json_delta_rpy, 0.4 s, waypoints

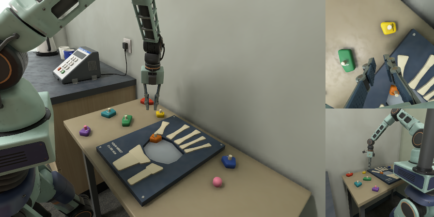R 496 208 102, 2 6 -100, 91 -42 0, 24. Base. Camera 152 -527 516, 43 77 -47, 89 -46 5

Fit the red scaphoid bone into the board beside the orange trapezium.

{"arm": {"position": {"x": 44.5, "y": 139.5, "z": -1.3}, "rotation": {"roll": 4.9, "pitch": -2.2, "yaw": -1.2}}, "base": {"forward": -0.1, "left": -0.1, "turn_left": 0.0}}
